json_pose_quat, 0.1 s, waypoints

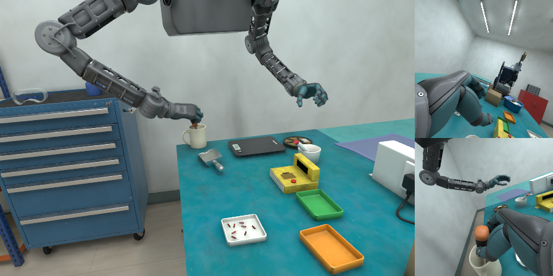R 0 -104 907, -68 47 -56, 52 85 7, 26, tips 15 26 124, 21 67 125, 4 67 125, -12 62 122. L 291 257 968, 56 -73 -39, -82 -42 -40, 44, tips 14 -17 124, 21 -76 126, 4 -76 126, -13 -77 121. Base. Camera 984 -450 1196, -86 36 -35, 41 91 -6
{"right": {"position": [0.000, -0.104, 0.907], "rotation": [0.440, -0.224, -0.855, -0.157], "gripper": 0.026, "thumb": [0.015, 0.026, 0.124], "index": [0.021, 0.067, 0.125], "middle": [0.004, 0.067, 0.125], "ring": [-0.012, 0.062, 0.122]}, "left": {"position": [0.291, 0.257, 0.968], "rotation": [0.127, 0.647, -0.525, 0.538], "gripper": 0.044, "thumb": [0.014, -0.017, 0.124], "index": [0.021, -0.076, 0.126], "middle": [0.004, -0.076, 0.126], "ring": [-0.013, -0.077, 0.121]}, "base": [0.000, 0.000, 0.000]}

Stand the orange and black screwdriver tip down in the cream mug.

{"right": {"position": [0.000, -0.104, 0.908], "rotation": [0.439, -0.225, -0.856, -0.157], "gripper": 0.034, "thumb": [0.015, 0.022, 0.124], "index": [0.021, 0.072, 0.125], "middle": [0.004, 0.073, 0.125], "ring": [-0.012, 0.067, 0.122]}, "left": {"thumb": [0.015, -0.016, 0.124], "middle": [0.004, -0.076, 0.125], "ring": [-0.013, -0.076, 0.121]}}
